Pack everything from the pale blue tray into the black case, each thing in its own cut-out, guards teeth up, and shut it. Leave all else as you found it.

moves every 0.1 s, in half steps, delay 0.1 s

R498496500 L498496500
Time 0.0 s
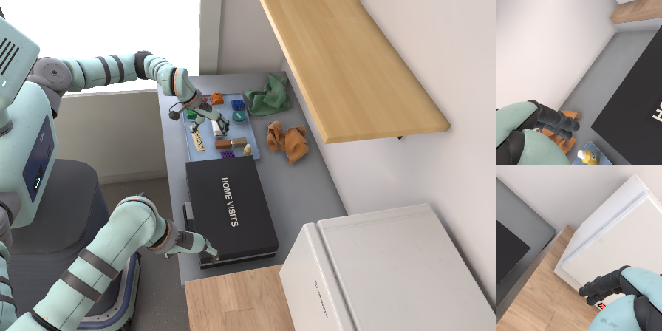C552 R489686330500600500600500504081t513490603i518589604m503590605e423656269 L493707440500600500400500497081t513510603i518411604m503410605e434694497

R496490500 L496490500e498478506
R494474500500500498500e498480502 L496474500500500498500e490436516
R494456502e494460504 L496456500e484406518
R494446502e496452506 L494446502e484402512
R496448500e498454508 L494446502e486416504
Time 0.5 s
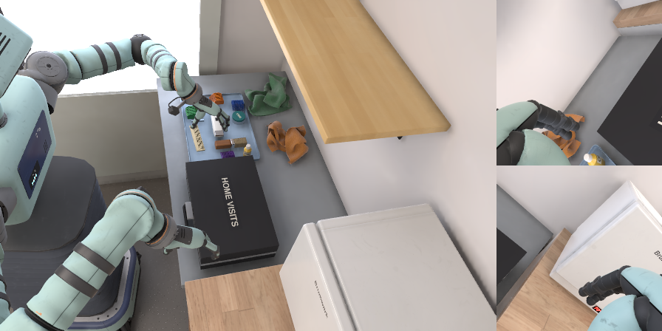C552 R489677330501600500600499504081t513490603i518589604m503590605e421648269 L492698440501600501400501497081t513510603i518411604m503410605e431676501

R500454500e498456506 L498452500e488430500
R502458500e498454506 L502458500e490434498
R502466500e498458506 L502466500e490440498
R500478502e498464504 L500478502e490452498
R500492500500500500500 L498492502500500500500e496472498
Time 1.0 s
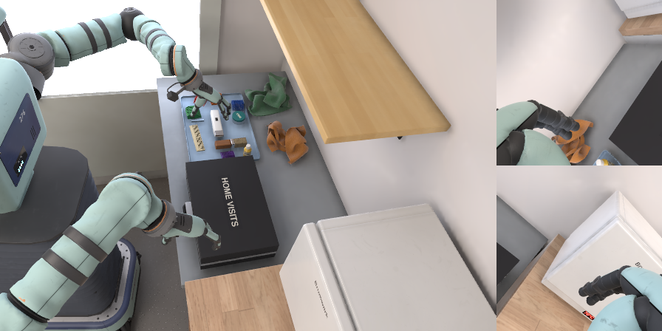C552 R489668330500600500600499504081t513490603i518589604m503590605e420638270 L493688440500600501400501497081t513510603i518411604m503410605e429660501

hold
L500498500
R500494500500500500500
hold
R490494502
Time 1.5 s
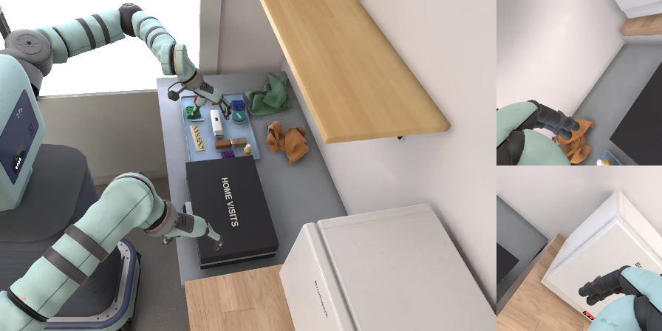C552 R490668329500600500600500504081t513490603i518589604m503590605e420636270 L493689440500600501400500497081t513510603i518411604m503410605e428657501

R478494500
R466496500
R454498500
R450496498
R458496498
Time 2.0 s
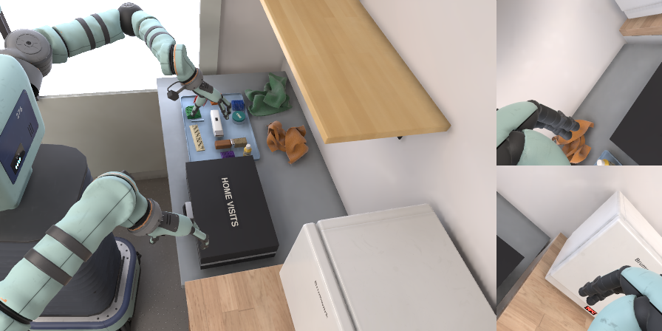C552 R480668329501600500600499504081t513490603i518589604m503590605e414634267 L493688440500600501400500497081t513510603i518411604m503410605e428657501

R472498500
R486498500
hold
hold
hold
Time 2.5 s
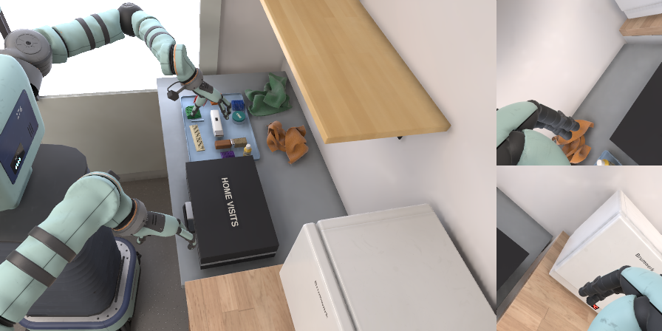C552 R477668329500600500600500504081t513490603i518589604m503590605e412634266 L493688440500600501400500497081t513510603i518411604m503410605e428657501

hold
hold
R496494502
R494492502
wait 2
R498496500
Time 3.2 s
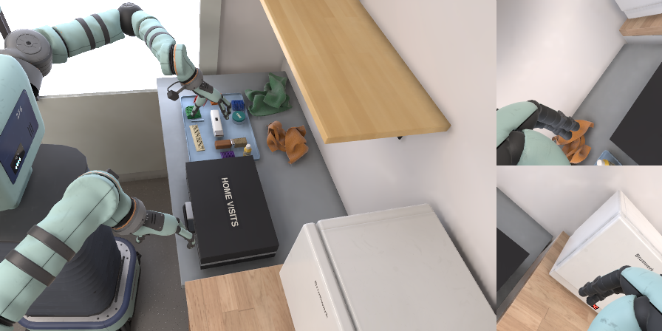C552 R476667329500600500600500504081t513490603i518589604m503590605e412634266 L493688440500600501400500497081t513510603i518411604m503410605e428657501

hold
B503500500
B513501500
B526503500
B539504500
B547505500
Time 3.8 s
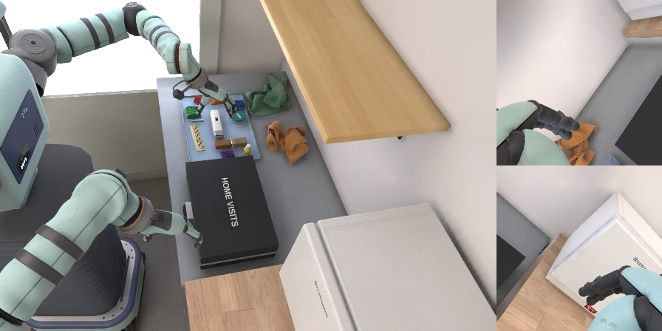C552 R485667330501600500600499504081t513490603i518589604m503590605e422634268 L501687441501600501400501497081t513510603i518411604m503410605e439657502

B550505500
B549505500
L490492500500500500500 B542504500
B530503500
B516501500
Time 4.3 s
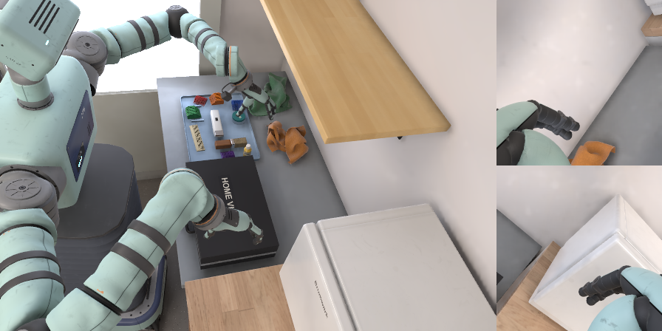C552 R513668334499600500600501504081t513490603i518589604m503590605e446634271 L529689445499600500400499497081t513510603i518411604m503410605e462656506

hold
hold
hold
hold
hold
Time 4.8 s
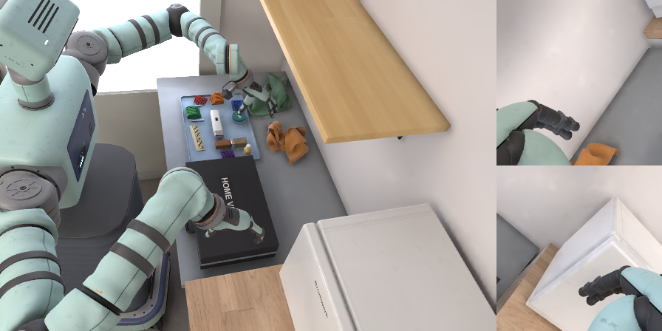C552 R510667334501600500600499504081t513490603i518589604m503590605e447633271 L527688444500600501400500497081t513510603i518411604m503410605e463656506

hold
hold
hold
hold
hold
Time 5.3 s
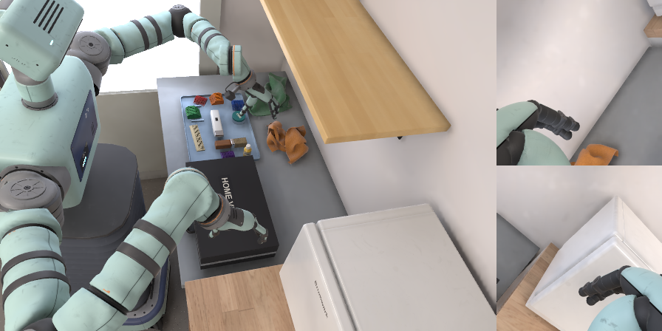C552 R512667334500600500600500504081t513490603i518589604m503590605e447634271 L528688445500600501400500497081t513510603i518411604m503410605e463656505

E508504
E532514
E564528
E592540
E604545
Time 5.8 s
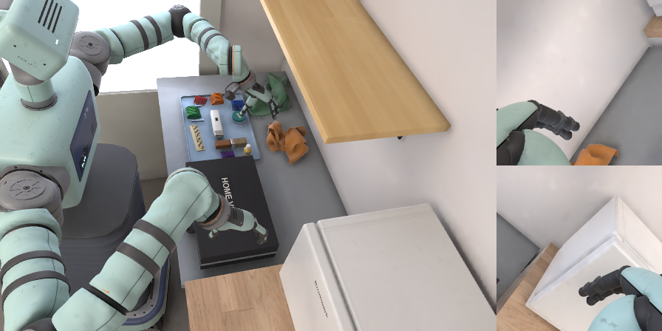C552 R512667334500600500600500504081t513490603i518589604m503590605e447634271 L528688445500600501400500497081t513510603i518411604m503410605e464656505

E597542
E571531
hold
hold
hold
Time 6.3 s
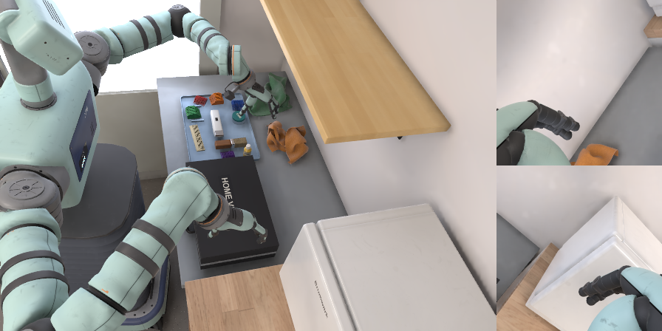C552 R512667334500600500600500504081t513490603i518589604m503590605e447634271 L528688445500600501400500497081t513510603i518411604m503410605e464656505

hold
hold
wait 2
R492518519510506509500t500505501i500495501m500494500 L484508492500510500500t500495501i500505501m500506500
R484540538524512521500t500511501i500489501m500489500 L468520483500520500500t500489501i500511501m500511500
R476556554534520532500i500488501m500488500 L452534475498532499500t500489501i500512501m500512500
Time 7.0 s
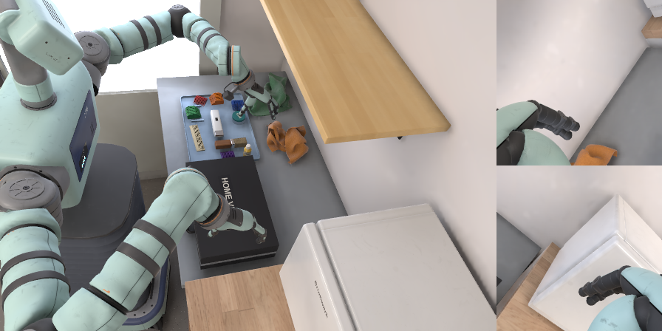C552 R511671337495600506600505501081t513492604i518586605m503587605e450636272 L526690443500600501400500502081t513508604i518414605m503413605e462658507

R466564564540526541500t500512500i500488500m500488500 L436546466498542499500t500488500i500512500m500512500
R460562567542526545500t500503500i500499500m500499500 L423554460498550499500t500497500i500501500m500501500
R455556564542526548500t500515500i500492500m500495500 L417558456498554499500t500486500i500508500m500505500
R452546560539528550500t500504500i500497500m500496500 L413560453498556499500t500497500i500503500m500504500
R449538557536528551500t500503500 L413562451497558501500t500497500
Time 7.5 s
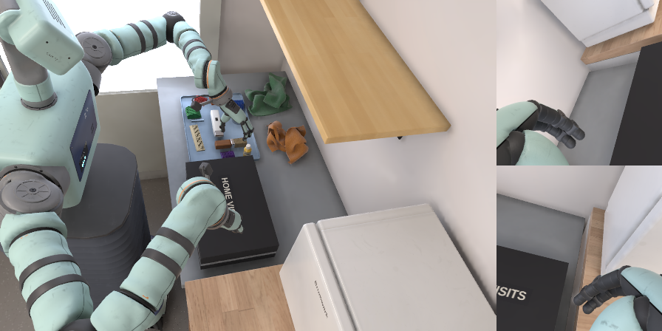C552 R500687355463580547587548487054t513508605i518573606m503575605e457648274 L507705433502600500411502545054t513492605i518427606m503425605e455670512

R448532556535526552500t500506500i500497500m500497500 L414562452499558502500t500494500i500503500m500503500
R445524552532526556500t500499500i500499500 L416562453500558500500t501483498i500510499m500505499
R445516550530524556500 L414562452498558499500t500497500i500502500m500502500
R445508550527522557500i500501500 L415562455497556501500t500506500i500497500m500499500
R444502547525522560500 L423556457497550501500m500498500
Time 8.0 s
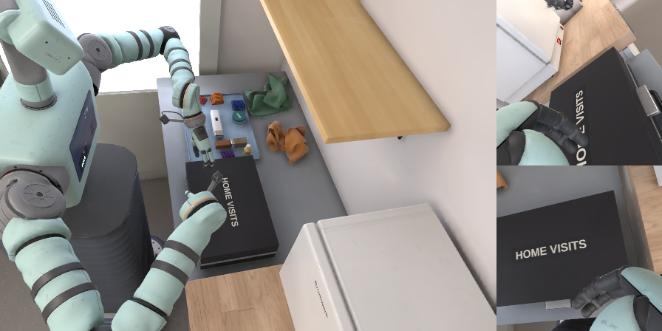C552 R485693372447536577547588491048t513509605i518570606m504571605e459663275 L483723419502600498448503585038t513483604i518434605m504431605e450683511

R445496545522520561500 L434546465498542499500m500499500
R448490542521516562500 L452532475500532500500
R450486539520516564500 L468520483499520502500
R452482535517514564500 L484510492499510502500
R454478532514510565500
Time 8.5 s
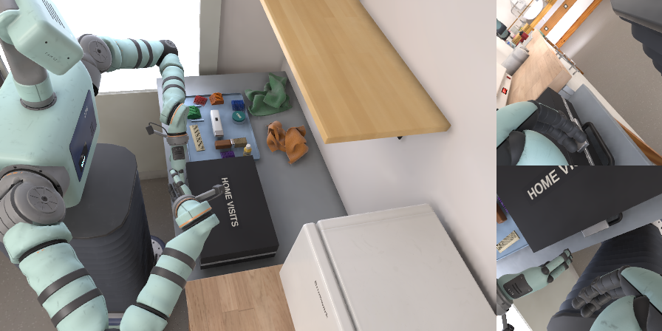C552 R471690384456488589487599507050t513508605i518570606m504571605e458679278 L470733412501600496476504597050t513492605i518429606m504429605e450690507

R459476528511508566500
R465476527508508566500
R470478523508506566500
R475478519507504568500
R480480515505504568500
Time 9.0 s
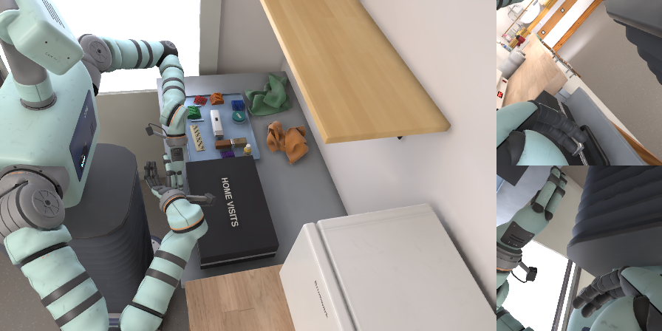C552 R463683391478460589436575518050t513508605i518570606m504571605e455691282 L470733412500600496477504597050t513492605i518429606m504429605e450690507

R485484514503504567500
R492488512503504567500
R497492508503502567500
R501498506503502567500e468532508
R508502503501504566500
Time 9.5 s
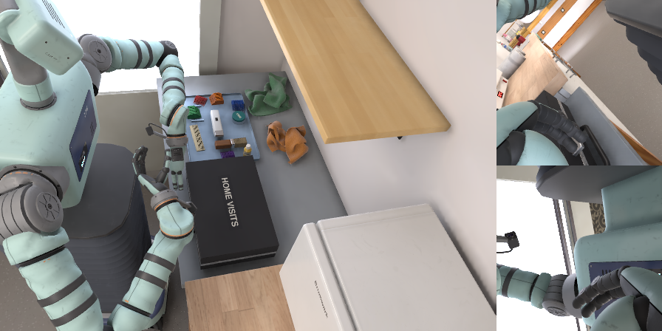C552 R461680394511454588404518522050t513508605i518570606m504571605e447703285 L470733412500600496477504597050t513492605i518429606m504429605e450690507

R512510501501504566500
R514518497502502569500
R518524495502504569500
R520530492503506567500
R520540485503506567500
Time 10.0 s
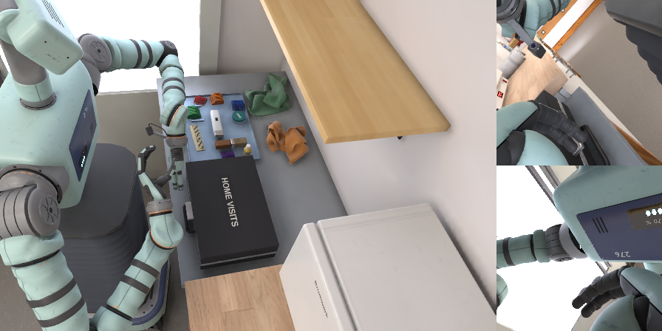C552 R466685394541470586414455525050t513508605i518570606m504571605e436711286 L470733412500600496477504597050t513492605i518429606m504429605e450690507

R520548482505506568500
R517556478506510567500
R516562472506512567500
R512568467506512567500
R507574464506514562500
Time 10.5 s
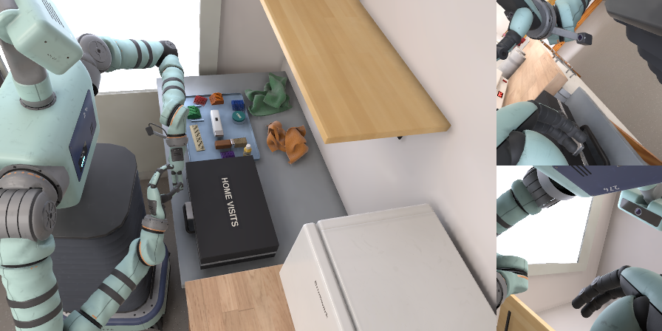C552 R473701388557500582462411526050t513508605i518570606m504571605e417717286 L470733412500600496477504597050t513492605i518429606m504429605e450690507

R501572462505514557500
R496562466506512548500
R497546476504510534500
R498530484502508523500
R498514492502504511500
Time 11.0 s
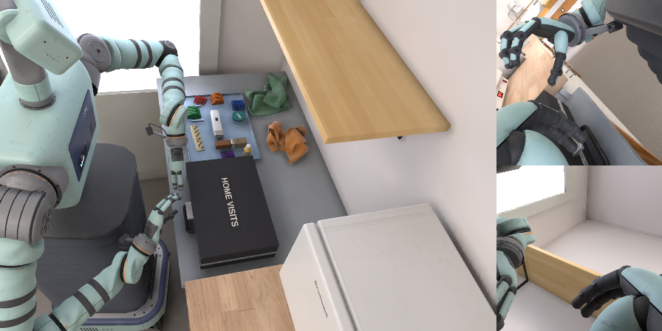C552 R474720379560525576512403522050t513508605i518570606m504571605e400717286 L470733412500600496477504597050t513492605i518429606m504429605e450690507

hold
hold
hold
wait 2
L497494501
hold
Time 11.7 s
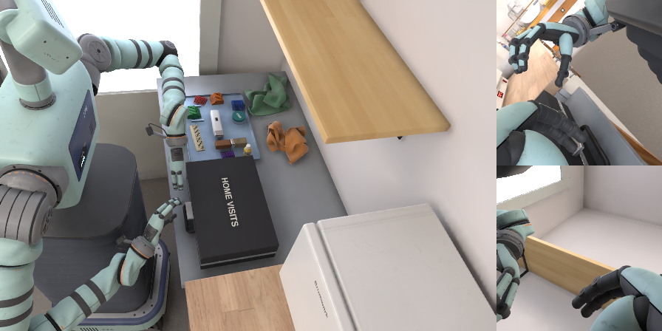C552 R474722378560527575517404521050t513508605i518570606m504571605e398717286 L470733412500600496477504597050t513492605i518429606m504429605e450690507

hold
hold
L497504498499496494500
R498500499 L497512498495490489500
R501516503 L498522499493484486500
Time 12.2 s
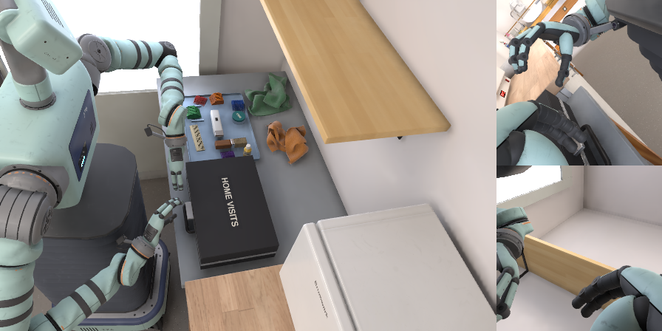C552 R474722378560527575517404521050t513508605i518570606m504571605e398717286 L470734411503600495475505597050t513492605i518429606m504429605e449691507

R504534508 L498528499492478480500
R508554513 L498532499490476479500
R510568517499500502500 L498532499488476478500
R514560519 L497528498490478479500
R517542521 L498522496493482481500
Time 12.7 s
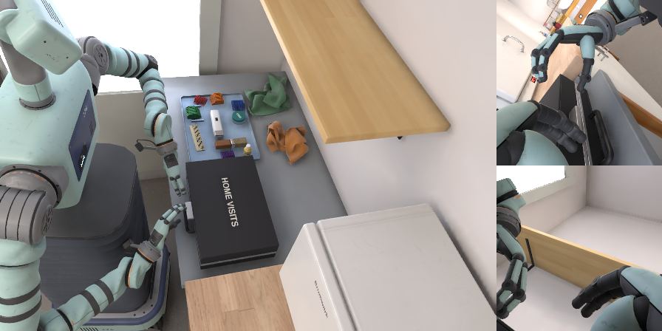C552 R476736381560527575517404521050t513508605i518570606m504571605e401721291 L470743411523597489458520588050t513492605i518429606m504429605e432705507

R519524525 L502528494
R521512529 L506534494499496497500
R523506527 L509534494
R519504522 L506528494
R510500514 L502522497
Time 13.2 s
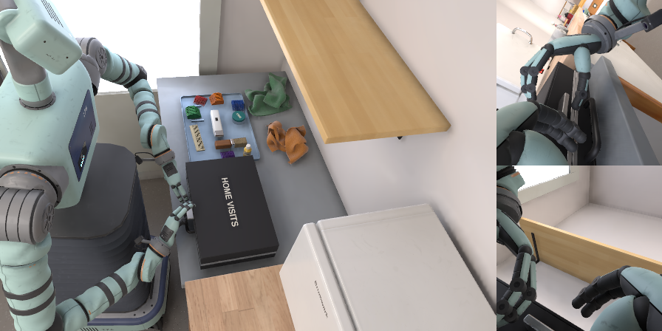C552 R482742388560527575517404521050t513508605i518570606m504571605e408726299 L472751409529595489453525585050t513492605i518429606m504429605e423714503

L498516499
L497512501
L498512499
L498510499
hold
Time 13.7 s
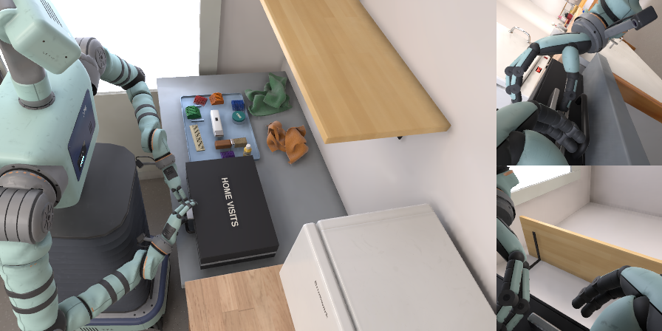C552 R483742390560528575517404521050t513508605i518570606m504571605e409727300 L472755409530594488454526585050t513492605i517429605m503429605e421715502

Li501501500
hold
hold
Lm501500501
R501498498 Li502501501
R504500498 Li502502501
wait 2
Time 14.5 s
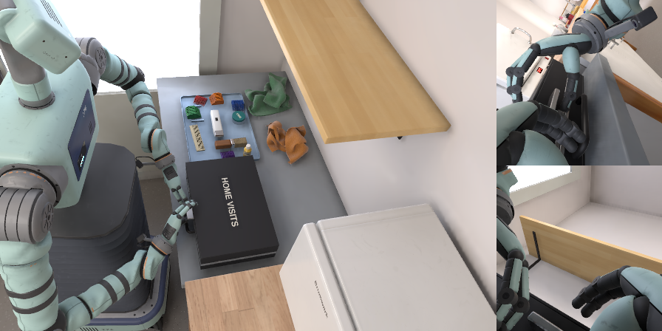C552 R483742390560528575517404522050t513508605i518570606m504571605e410727300 L472755409531594487454527585050t513492605i518429605m504429605e421715502

hold
R501486498
R501474498497500501500 Li501502500
R503470499496500502500
R504466501498500503500
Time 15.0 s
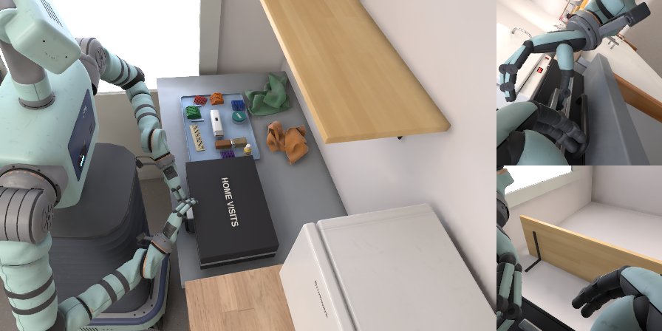C552 R483739390560529575518404523052t513506605i518570606m504571605e409726299 L472755409531594487454527584050t513492605i518429605m504430605e421715502

R504462501498500503500
R502468501495500504500t499506500 L500508500
R502480501
Rt500505500 Lm500500501
Rt501505500
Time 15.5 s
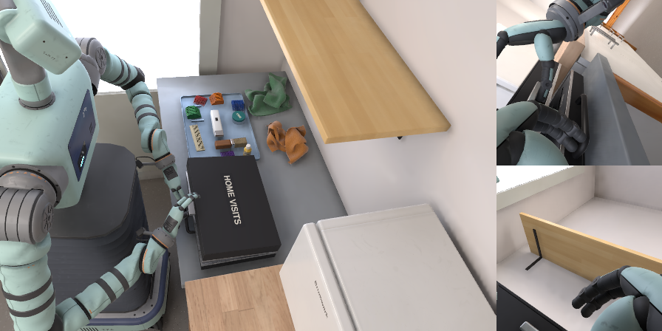C552 R484733390559533574521406525052t512506604i518570606m504571605e409725297 L472755409531594487454526585051t513492605i518429605m504429605e421715502

Rt501505500 Li501503500
Rt501505500
Li499500500
Rt502504500 Li499499500m501502501
Li499498500
R503486499499500502500 L496498507t500496500i500503500m501505501
R509466501495500504500 L490484518m501505500
R521444505490500508500 L487468530t500496500m500505500
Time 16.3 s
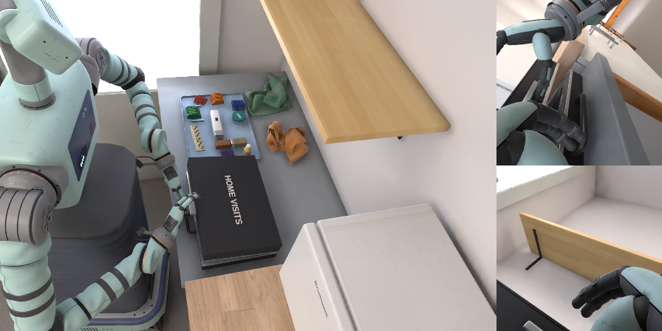C552 R485732390559533574521406526050t513508604i518570606m504571605e409725297 L472755410530595488453526585050t513492605i518430605m503429606e421715502

R532422510483502515500 L488460540502500504500t500493499i500504499m500503499
R539410514475504519500 L494458556505498511500t500499500i500501500m500502500
R545412519474506521500t499503500 L505460575507494519500t500494499i500504499m500503499
R550420519475510522500t498503500 L517462586508492527500t500502500i500499500m499500500
R555428518475516522500 L525462592510492531500m500499500
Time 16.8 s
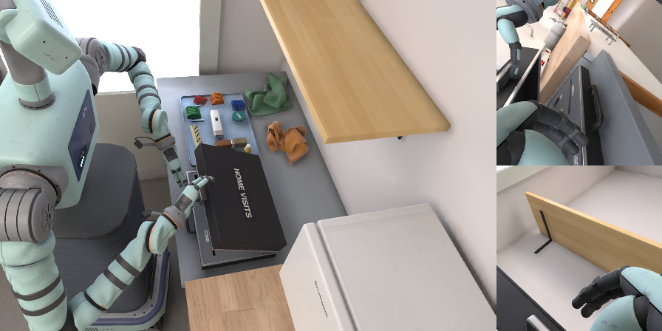C552 R496710393554556563537417543050t514508604i518570606m504571605e423727303 L471745426520598493449517584037t513485604i518436605m504435605e424694518

R559436516475518522500 L539464589510492528500m500499500
R564442516475520522500 L559470581507494522500
R566448516477522523500 L576478566505498513500
R569456515480524523500 L590484553504502505500
R569464515480524523500e598446559 L596490541500506500500
